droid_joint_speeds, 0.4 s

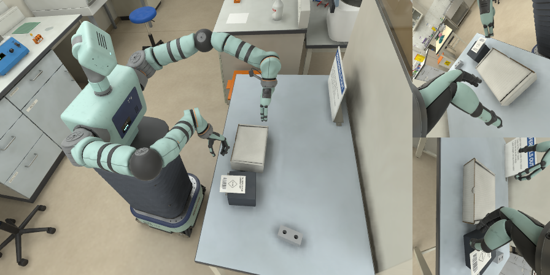R joints 107 34 -95 106 89 -87 80, 482 -12 927, 7 -46 -89, 78 58 -24, 24, tips 13 21 104, 18 56 105, 4 58 105. L joints 109 47 -119 50 -44 78 75, 634 217 975, 2 15 -99, -7 99 15, 81, tips 13 8 104, 18 -87 105, 3 -87 105. Torso joints 224. Base. Camera 735 -526 1762, -31 55 -78, 94 31 -16

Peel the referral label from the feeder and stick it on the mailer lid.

[0.00, 0.04, -0.06, 0.20, -0.13, -0.03, -0.51, 0.68, 0.000, -0.017, 0.006, 0.000, 0.012, 0.003, 0.000, 0.003, 0.004, 0.00, 0.00, 0.00, 0.00, 0.00, 0.00, 0.00, 0.00, 0.000, 0.000, 0.000, 0.000, 0.000, 0.000, 0.000, 0.000, 0.000, 0.000, 0.000, 0.000, 0.000]
